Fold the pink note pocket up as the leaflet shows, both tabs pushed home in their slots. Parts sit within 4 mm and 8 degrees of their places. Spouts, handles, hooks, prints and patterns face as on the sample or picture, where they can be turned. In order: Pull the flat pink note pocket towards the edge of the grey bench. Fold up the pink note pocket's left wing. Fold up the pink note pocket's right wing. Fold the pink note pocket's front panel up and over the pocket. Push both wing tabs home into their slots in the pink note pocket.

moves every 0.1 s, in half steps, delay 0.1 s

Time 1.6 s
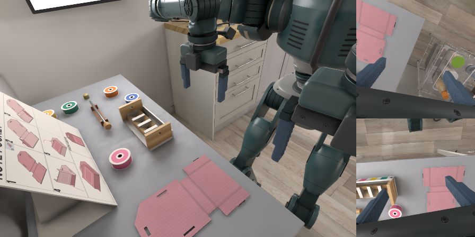C539 R512577365500600500571500430110e485531434 L542560282500600500571500430110e616516278

hold
B501499494
B503496479
B505492461
B506488447
B506487441
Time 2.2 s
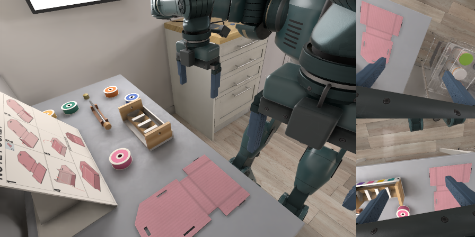C539 R507577373500600500565500424110e486531441 L531561288500600501566500424110e608516278

B506488445
B505491457
B503495476
hold
hold
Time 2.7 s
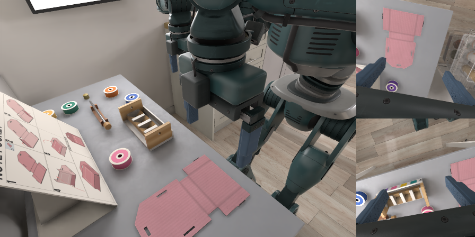C539 R500577391500600500553500415110e490531464 L510561304501600500553500415110e582516282

hold
hold
hold
hold
R502502499500500500460 L502504499500498500500
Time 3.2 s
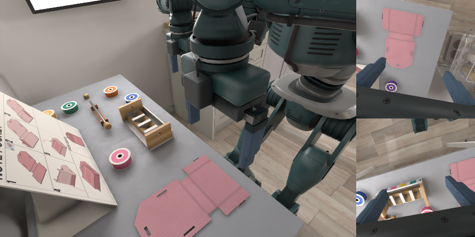C539 R500577390500600500554500416110e490531464 L511560303501600500554500416110e583516282

R505510497495500495460 L505520503500484500500
R511518493488500493460 L510538508500468500500
R516526492483500490460 L515556511500456500500
R520530491480500489460 L520566511500448500500
R522536488478498485460 L520574513500440500500
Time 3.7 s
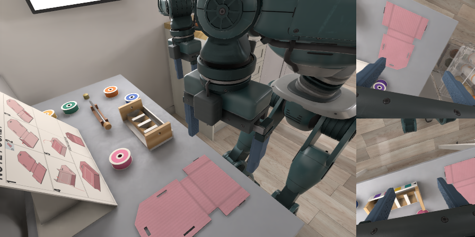C539 R503581389505599491553490416077e490534467 L514569305501600500573500431110e584518280

R524538488475498484464 L522580515500434500500
R526540487475500484500 L523586517502430499500
R526540487475500484500 L525588516502428499500e508524490
R525542485473500482500 L524588514500428500500
R526542487473500482500 L525586516500430500500
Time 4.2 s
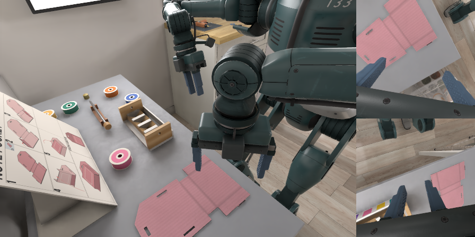C539 R509591386519593470551464422036e494541476 L520591308501600501599499485110e587525277

R526540487475500484500 L522584515501432502500
R524536488478498485500 L522578513501434502500
R520534489478498487500 L520570513500442500500
R518530491480500489500 L518562512500450500500
R514524492485500491500 L513550509500458500500
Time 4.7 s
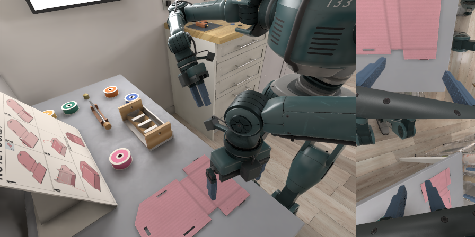C539 R515601382532581451545442432036e499547483 L526611312500600500591499541110e587533275

R511518493490500492500 L512538505500468500500
R505510497493500496500 L505520505500482500500
L503508503
hold
R500500500
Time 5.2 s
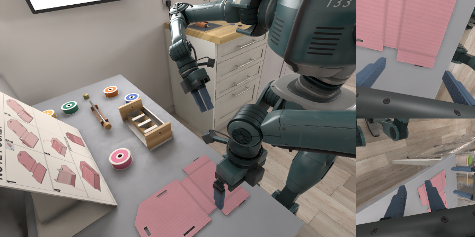C539 R517604381535576445542435437036e501550485 L528618314500600500581500558110e587538275

hold
hold
L499518498
L499536498
L502546499
L502544499e493514504
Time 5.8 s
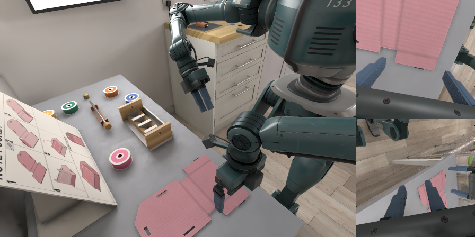C539 R517604381535576446542435437036e501550485 L528623313500600500581499558110e587539275

L502536499
L500526500
L500518500
L500514500
hold
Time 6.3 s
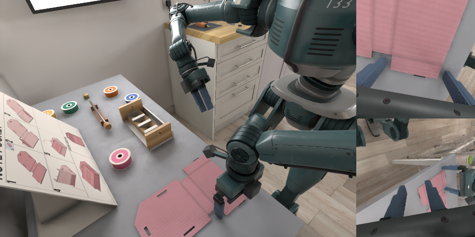C539 R517604381535576446542435437036e501550485 L528631313500600500581500558110e585543276

hold
L500502500500500500497
L500500500
hold
L500500500501500502497
hold
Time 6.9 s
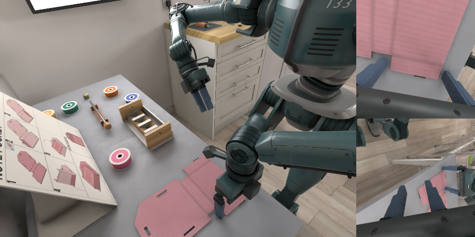C539 R517604381535576446542435437036e501550485 L528631313501600500581499558107e585543276

L500500500500500500497
hold
L500500500500500500497
hold
L500500500500500500497
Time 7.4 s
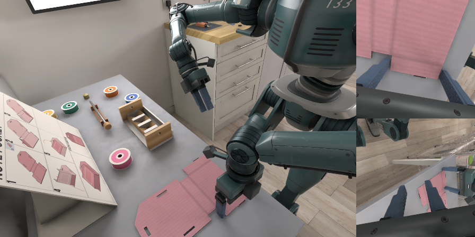C539 R517604381535576446542435437036e501550485 L528631313500600501582500558098e585543276

hold
L500500500500500500497
hold
L500500500500500500497
hold
L500496500
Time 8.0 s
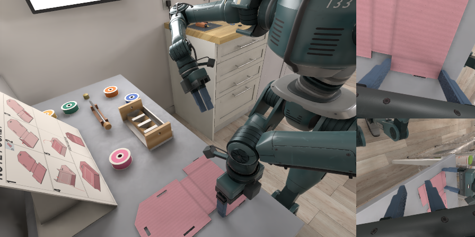C539 R517604381535576446542435437036e501550485 L528631313500600501581500558091e585543276

L501490502
L505484505
L511484510
L524488523
L542492541
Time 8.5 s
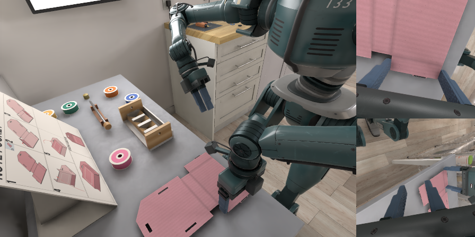C539 R517604381535576446542435437036e501550485 L530628315500600500582500558091e586542276

L557496553
L562498556
L564502556
L565506558
L552508548e493506504
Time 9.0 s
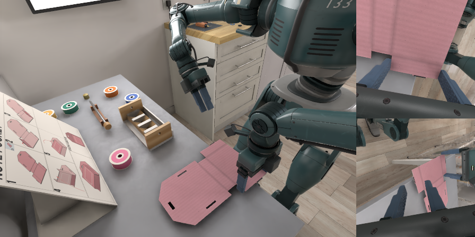C539 R517604381535576446542435437036e501550485 L545627328500600500581500558091e588541274

L531510531e491502504
L514510515e495506503
L508512506e498506501
L503512503e498506501
L502510501e500506500
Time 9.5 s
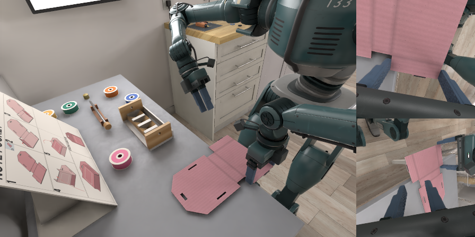C539 R517604381535576446542435437036e501550485 L551630334500600500582500558091e587543275

L500508500
hold
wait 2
L499504498500500500511
hold
hold
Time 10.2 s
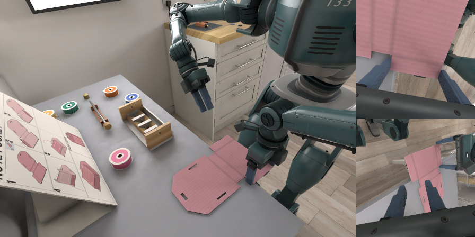C539 R518604381535576446542435437036e501550485 L551631334500600500582500558094e586544276

hold
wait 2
L499498498
L501486496
L503474495
L503466495
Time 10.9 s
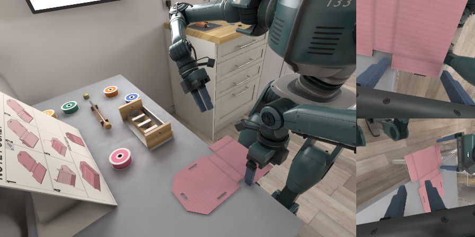C539 R517604381535576446542435437036e501550485 L551629334500600500582500558102e587543275

L503474497
L501486498
hold
hold
hold
R504502491 L500500500502512506460
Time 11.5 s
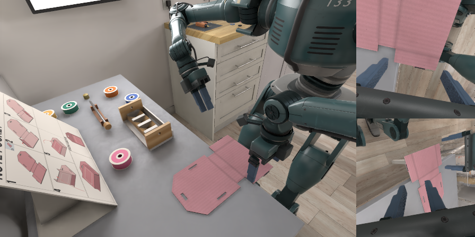C539 R517604381535576446542435437036e501549485 L552624333500600500582500558102e589540274

R509504479499500498500 L501498498501522512460
R510508468 L505494495503530518460
R511508464 L505494495504536522460
R513508462498502499500 L505492495504542524460
R514510459e480510462 L505492495505544526461
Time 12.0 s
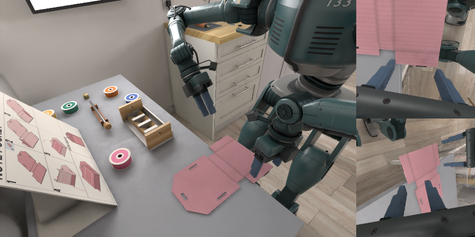C539 R519606376536576445542435437036e497552480 L553624332488599503591509540071e595540271

R513512455498502499500e478510456 L505492495505548528500e561492482
R514510451 L507492494505550528500e570492482
R516510452498500499500 L507490494504550530500e578504484
R516510450 L507490494504552530500e590514487
R514512451498502499500 L506492492504552530500e593520492
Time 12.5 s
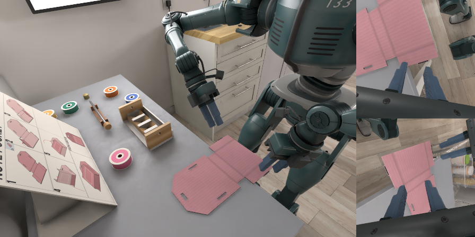C539 R523608364536574444540433438036e492555468 L554621331468593517595532500032e612539266

R514512451498502499500 L506492492506552530500e584512499
R515512453497502497500 L506492492506552530500e571508504
R515510455 L504492493503550528500e559508505
R514512457498502499500 L504494493503546526500e547510506
R512508460 L505494495503542526500e539508506
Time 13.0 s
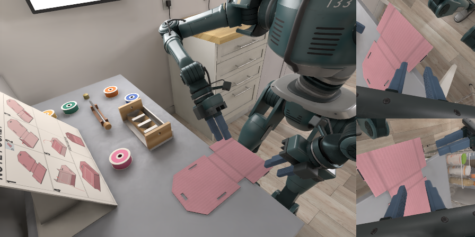C539 R527611351537572442538431439036e489560455 L555619329458582539574556463032e633543266

R511508464 L505494495502540524500
R511506470498500499500 L505494497503534520500
R506506476 L503494497502528516500
R506504482 L501496498501522512500
R503502489 L500498500500514508500
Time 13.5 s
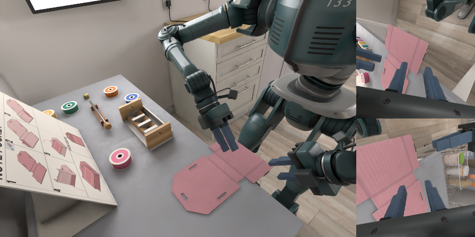C539 R530613342537571440537429440036e489563447 L557617328458572555547569445032e640544267

hold
hold
hold
R498520501 L496524507
R496540499 L488548516
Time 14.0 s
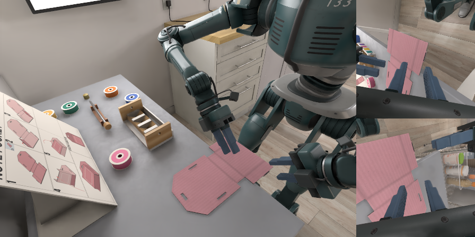C539 R530614341537571440537429440036e489563445 L557617328458570558541571443032e640544267

R496548499498500501500 L483556521
R496542499 L483548521500502500500
R498536501 L485534521
R498528501 L486522518
R498520501 L488512516
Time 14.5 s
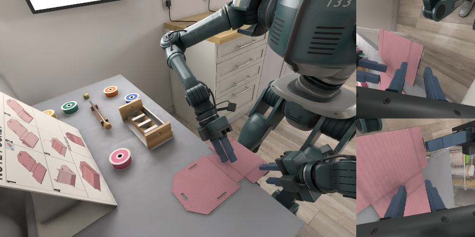C539 R529624341537570440537429440036e491568445 L553629333459570558540571442032e629550266

R498516501 L491506513
L492492510
R500516500 L493478506
L492468508e491480498
L487466514
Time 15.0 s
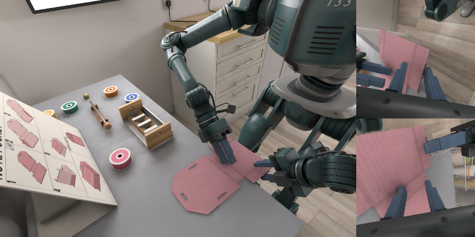C539 R529625341537570439537429441035e491569445 L551628336459571558540571442033e624550266

L485470521
L483480523
L482488525
L480494526
L483502523
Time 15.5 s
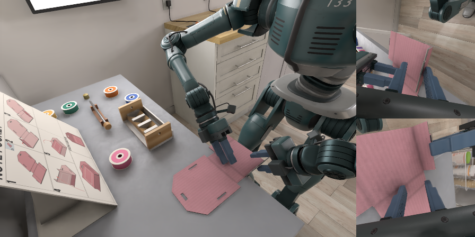C539 R529625341537570439538429441035e491569445 L548623340459571557541570442033e620547266

L486506516
L492504510502500499500
hold
hold
L496486501
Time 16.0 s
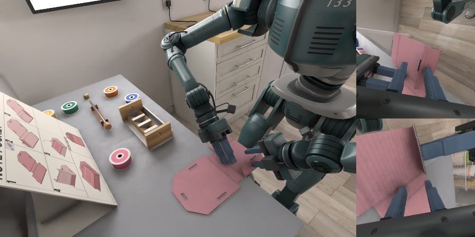C539 R529625341537570439537429441035e491569445 L545623343459571558541571442033e616548266

L494474502
R500506500 L491466498
R498498501 L489468499
R496490509 L485478498e490484501
R493482522 L479488499
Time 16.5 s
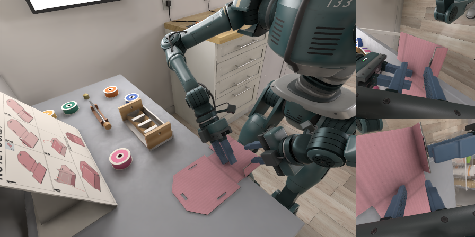C539 R529625341537570440537429440036e491569445 L544617343459571558541571442033e617545266

R486480555 L465496501
R477484587 L453502502
R479492594 L450504505
R484498583e517472580 L452506504
R493508568 L459510502
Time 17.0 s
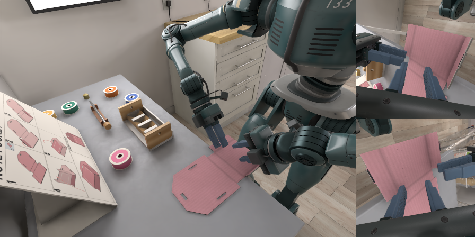C539 R525621357537570439537429440036e492564462 L534616344459571558541571442032e608545267

R497516559 L469514502
R500520548 L478516504
R500514533 L484514502
R501510518 L492510502
hold
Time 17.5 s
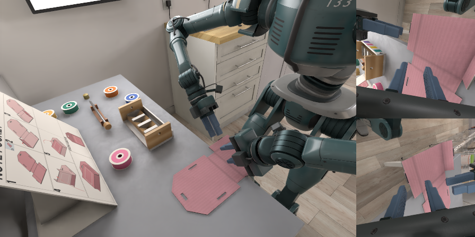C539 R524624371537570439537429440036e497561474 L527619345459570558541571442032e601547269

L500502500
hold
hold
hold
R506512492502500499500 L501514498
R511524487 L501528496500498500500
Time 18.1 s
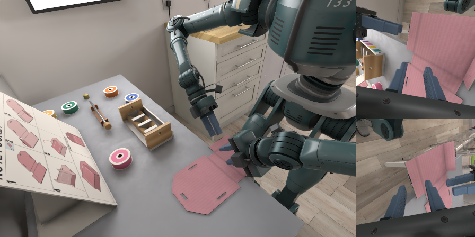C539 R524625372537571440537429440036e497561475 L526620345459570558540571442032e601547270

R514526484 L501534498
R514518484 L500528500
R514512484 L500520500
R511506485 L500516500
R505494488 L500516500499500498500
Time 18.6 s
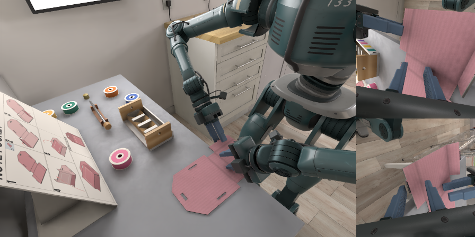C539 R528630367537571440537429440036e496565470 L527625344458570558541571443032e600551270

R504478491 L500516500
R506468490
R510466483
R515472479499500498500
R519480477
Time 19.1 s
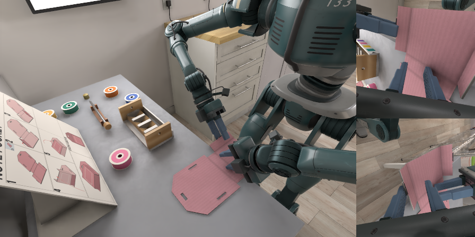C539 R530624365537571441537430439036e495564468 L527626344459570558541571443032e600551270

R518488475
R520494472
R517502477
R512506482
R508506490
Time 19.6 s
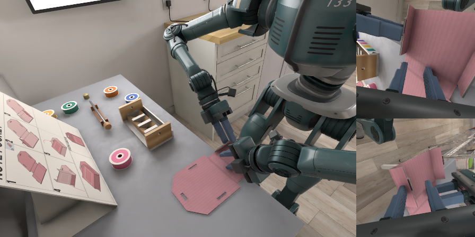C539 R533622359537571441537430439036e493565463 L527626344459570558541571443032e600551270

hold
hold
hold
R495496505
R489494513e498484515
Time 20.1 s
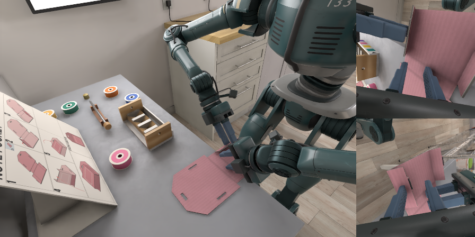C539 R534623359537571440537430439036e493566461 L527626344459570558541571443032e600551270

R482496525
R479500539499500502500
R475504556495500505500
R476510568494500510500
R489518561493502514500
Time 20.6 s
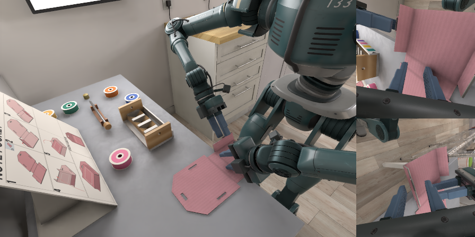C539 R529622369535571439539429441036e495562471 L527626344459570558541571443032e600551270

R507526544490502517500
R521542525487502520500
R527554516487504522500e536546526
R527552501490504517500
R520544489494504510500
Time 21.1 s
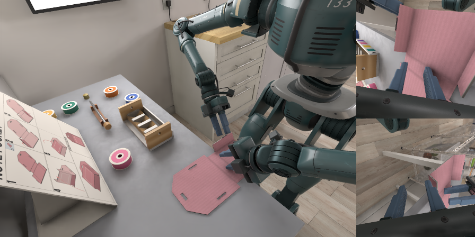C539 R533632378522569431549431447036e503565483 L527626344459570558541571443032e600551270

R512538474
R510532466
R505516470
R501498479
R499476488
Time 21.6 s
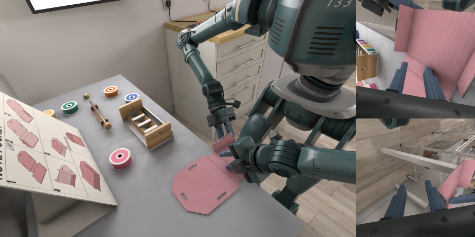C539 R536639371519569430551432447036e506576478 L527626344459570558541571443032e600551270

R497458490
R493448487
R488448485
R485456483
R486468485
